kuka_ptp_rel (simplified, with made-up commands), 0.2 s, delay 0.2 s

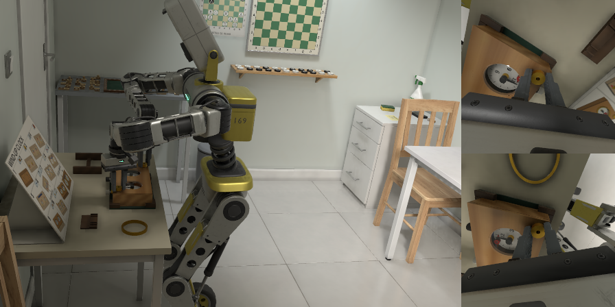R joints 76 38 -101 138 -113 85 -15, 246 -107 74, 0 0 -100, -89 -46 0, 22. L joints 88 34 -108 118 -100 74 15, 345 100 75, 0 0 -100, 94 33 0, 24. Torso joints 406. Base. Camera 379 1680 854, -24 -90 -37, -97 21 11

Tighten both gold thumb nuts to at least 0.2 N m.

R: PTP_REL {A1 -1.50, A2 0.19, A3 2.14, A4 0.30, A5 0.10, A6 1.65, A7 21.92}
R: GRIP(0.2)
L: PTP_REL {A1 1.25, A2 -0.22, A3 -0.74, A4 0.23, A5 0.71, A6 -0.48, A7 -22.06}
L: GRIP(0.0)
SET_torso({t1 -3.2})
